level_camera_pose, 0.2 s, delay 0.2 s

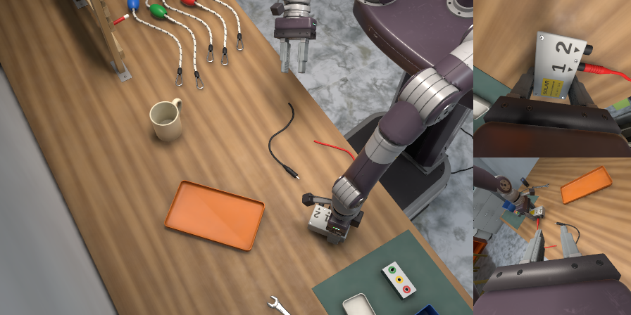R 95 1111 834, -7 54 -84, -91 31 28, 34. L 203 1330 491, 0 100 -1, 42 1 91, 64. Camera 1350, -4 88 46, 100 4 0
R524778459493554416409531528034 L551832373500600499542501591064

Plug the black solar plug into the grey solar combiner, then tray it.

R524781450519564425406533504034 L551833373500600499542501591054
